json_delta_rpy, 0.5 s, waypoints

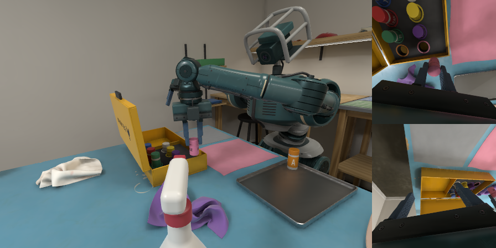R 466 -185 167, 46 21 -86, -43 90 0, 100. L 553 168 117, -1 0 -100, -95 33 1, 28. Base. Camera 792 669 338, -38 -88 -29, -91 41 -6

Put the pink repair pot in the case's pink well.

{"left": {"position": {"x": 27.7, "y": -35.3, "z": -26.4}, "rotation": {"roll": 0.0, "pitch": -0.4, "yaw": -0.1}, "grip": 0.20}}
